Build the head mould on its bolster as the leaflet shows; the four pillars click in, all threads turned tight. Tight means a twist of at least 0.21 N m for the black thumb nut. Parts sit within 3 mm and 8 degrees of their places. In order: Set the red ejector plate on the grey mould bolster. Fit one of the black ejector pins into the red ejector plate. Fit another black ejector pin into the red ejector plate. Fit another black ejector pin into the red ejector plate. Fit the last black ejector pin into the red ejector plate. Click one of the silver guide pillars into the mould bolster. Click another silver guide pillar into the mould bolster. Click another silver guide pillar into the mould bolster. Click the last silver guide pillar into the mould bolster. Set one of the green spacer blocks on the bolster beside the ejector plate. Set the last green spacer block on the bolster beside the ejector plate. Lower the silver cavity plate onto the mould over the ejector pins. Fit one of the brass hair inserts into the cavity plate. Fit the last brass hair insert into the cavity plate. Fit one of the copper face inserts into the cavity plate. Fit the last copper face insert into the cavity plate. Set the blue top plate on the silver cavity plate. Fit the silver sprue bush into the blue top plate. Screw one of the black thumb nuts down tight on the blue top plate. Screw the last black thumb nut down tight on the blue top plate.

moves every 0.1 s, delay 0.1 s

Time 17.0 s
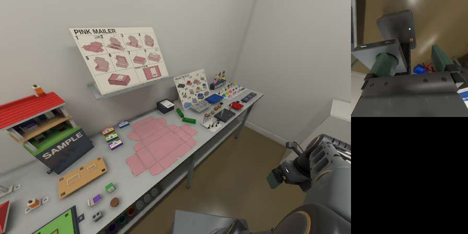C539 R600616289499600500599501487094e535544239 E507538

hold
B500500497
B501500489
B502500477
B503500465
B504500454
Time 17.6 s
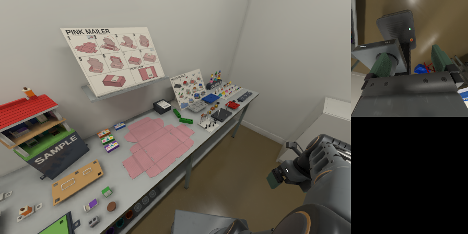C539 R600616289499600500599501487094e535543239 E507538

B505500445
R501500500 B505500438
B505500432
B506500427
B507500423
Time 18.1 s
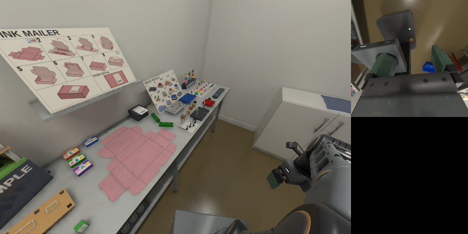C539 R600616289499600500599501487094e535543239 E507538

R500500500 B507500422
B507499421
B507499422
B506500426
B506500432
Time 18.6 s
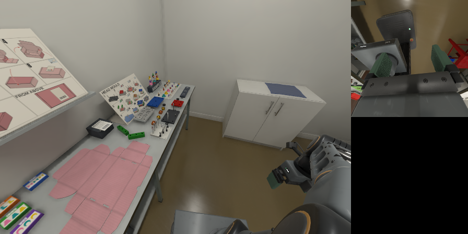C539 R600616289499600500599501487094e535543239 E507538

B505500438
B505500446
B504500455
B503500465
B502500476
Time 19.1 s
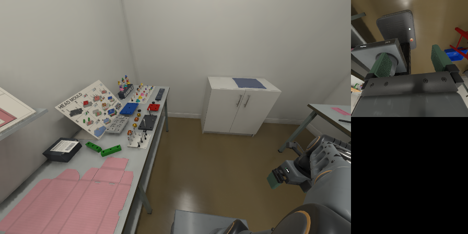C539 R600616289499600500599501487094e535543239 E507538

B501500488
R499500501 B503500497
B509500501
B519500502
B529500502
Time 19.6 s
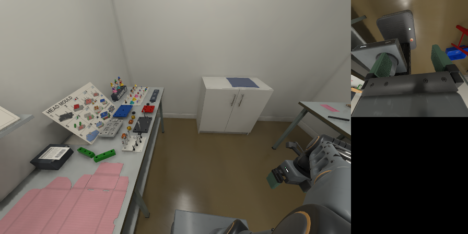C539 R600616289499600500599501487094e535544239 E507538

B538500502
B546500502
B554500502
B559500503
B564500504
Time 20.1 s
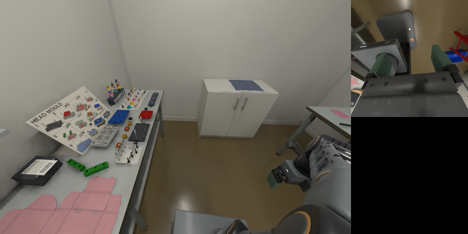C539 R600616289499600500599501487094e534544236 E507538

B567500504
B568500504
B568500504
B566500504
B563500503
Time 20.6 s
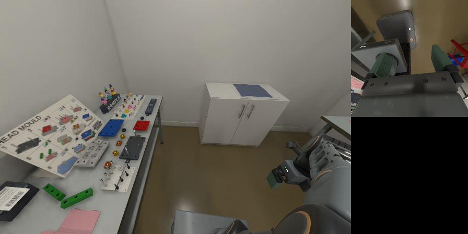C539 R600616289499600500599501487094e534544236 E507538

B558500503
B552500503
B545500503
B536500503
B527500502
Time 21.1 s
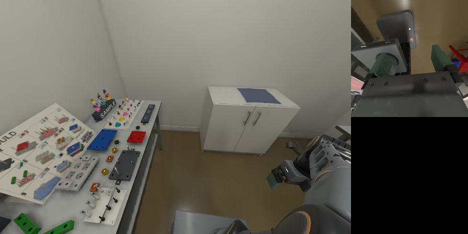C539 R600616289499600500599501487094e535543237 E507538

B517500501
B508500500
B502500503
B502500509
B504500518
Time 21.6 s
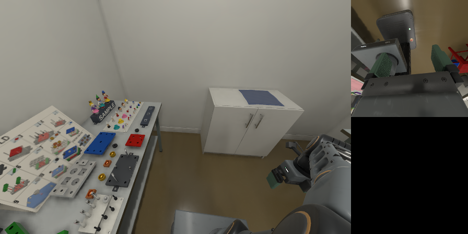C539 R600616289499600500599501487094e535544239 E507538

B506500526
B507500534
B508500540
B510501547
B512501553
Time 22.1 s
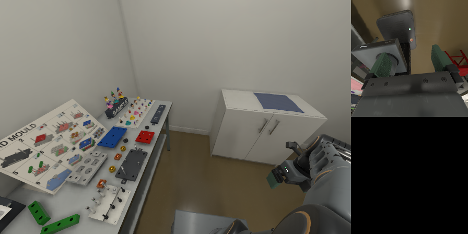C539 R600616289499600500599501487094e535544239 E507538

B514501559
B515501563
B515501567
R499500501 B516501572
B517501576
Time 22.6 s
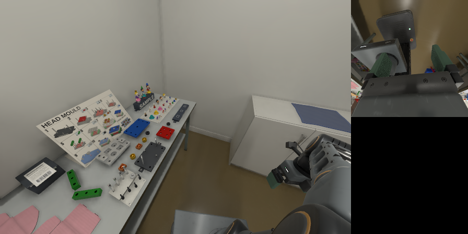C539 R600616289499600500599501487094e535544239 E507538

B518501580
B518502581
B519502583
B519502583
B519502582
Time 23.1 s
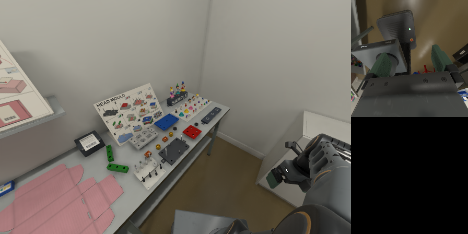C539 R600616289499600500599501487094e535544239 E507538

B519502582
B518502580
B518502578
B517502575
B516502572
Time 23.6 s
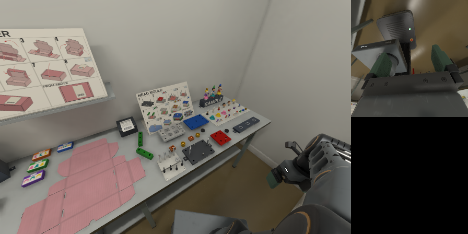C539 R600616289499600500599501487094e535544239 E507538

B515502568
B515501564
B514501559
B512501553
R500500499 B510501548
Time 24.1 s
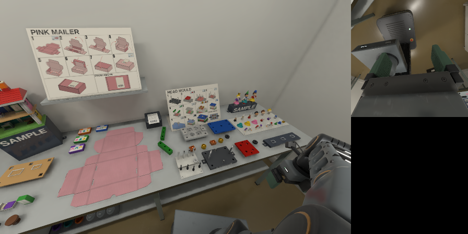C539 R600616289499600500599501487094e535543239 E507538

B509501541
B507501534
R501500500 B506501526
B504501520
B502501513
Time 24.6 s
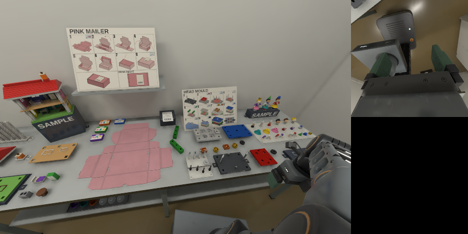C539 R600616289499600500599501487094e535544239 E507538

hold
hold
B500500500
E490503
E464511
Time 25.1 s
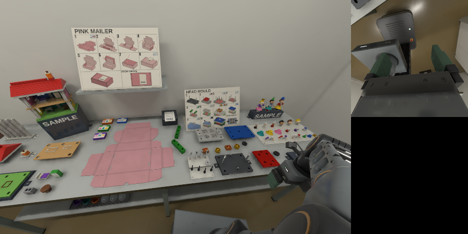C539 R600616289499600500599501487094e535543240 E507538

E431522
E404531
E394535
E404531
E433522
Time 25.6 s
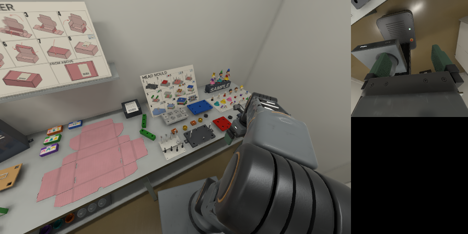C546 R565613324499600500596501528094e526540253 E483546

hold
hold
hold
hold
hold
hold
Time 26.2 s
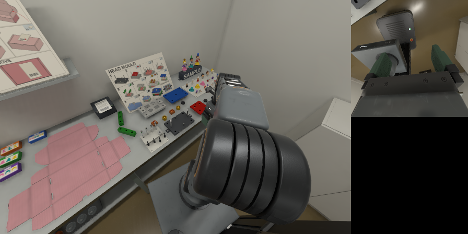C550 R547611335499600500590501544094e520539258 E473549

R500502505498499499460
R500504511496499498460
R501507519493498496460
R502509525490496494460
R502512532487495493467
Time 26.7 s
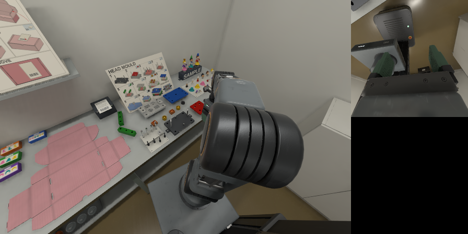C550 R547613341504600492589500546079e523538265 E473549

R502513535486496492500
R502513536487496492500
R502513537487495492500
R502513537487495491500
R502513537487495491500
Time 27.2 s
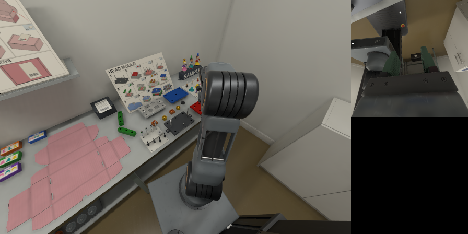C550 R548620360520592467584501554050e528541295 E473549

R502513536487495491500
R502515536487495490500
R502519534488495490500
R502523531490496492500
R502526524492497494500
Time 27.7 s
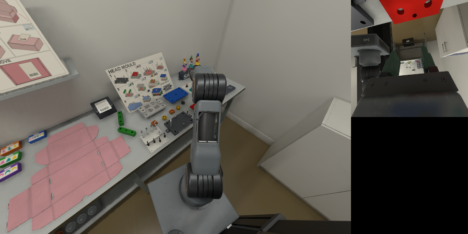C550 R549629379539577449579501561050e528558323 E473549

R501526516495497496500
R501520508498498497500
R501513503
R500506500
hold
